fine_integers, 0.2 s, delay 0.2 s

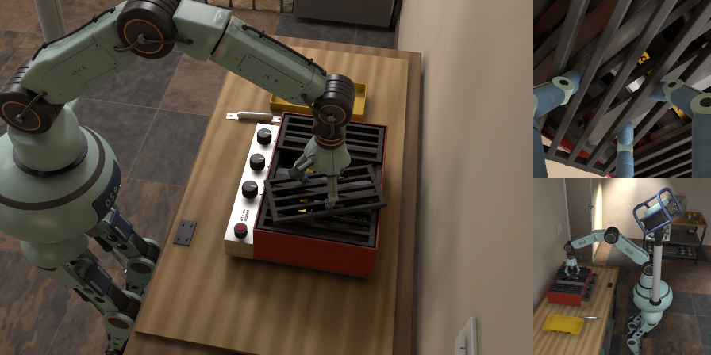R 607 -1 1005, 0 0 -100, -37 93 0, 62, tips 0 -51 147, 29 19 145, -26 19 145. Base. Camera 634 -758 1954, -12 62 -77, 98 20 0
60668,-54,100527,5950,-30810,-3,6247,0,-5091,14690,2856,1914,14544,-2599,1937,14526,0,0,0

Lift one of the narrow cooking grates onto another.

60486,11,100928,5942,-30827,78,4702,0,-1431,13733,2188,-555,13834,-2007,-572,13808,1,-1,1
